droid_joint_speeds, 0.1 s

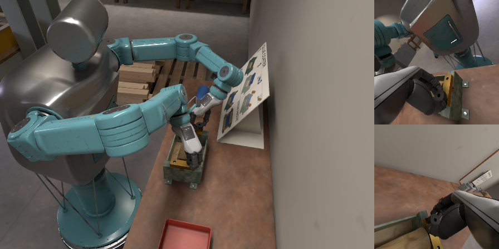R joints 131 12 -113 107 88 -97 143, 507 -91 112, 0 0 -100, 59 -81 0, 21, tips 16 28 124, 24 63 125, 6 64 125. L joints 107 25 -87 77 127 -90 -83, 505 83 114, 0 0 -100, 73 69 0, 21, tips 13 -27 124, 24 -63 125, 6 -63 125. Torso joints 167. Base. Camera 581 -613 767, -13 72 -68, 98 19 2

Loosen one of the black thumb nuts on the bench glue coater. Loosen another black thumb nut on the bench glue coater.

[0.08, 0.73, -0.03, 0.79, -0.96, 0.89, -1.57, 0.94, 0.000, 0.000, 0.000, 0.000, 0.000, 0.000, 0.000, 0.000, 0.000, 0.15, 0.70, -0.19, 1.10, -0.53, 1.43, 2.05, 0.93, 0.007, -0.017, -0.006, 0.000, 0.000, 0.000, 0.000, 0.000, 0.000, -0.001, 0.000, 0.000, 0.00]
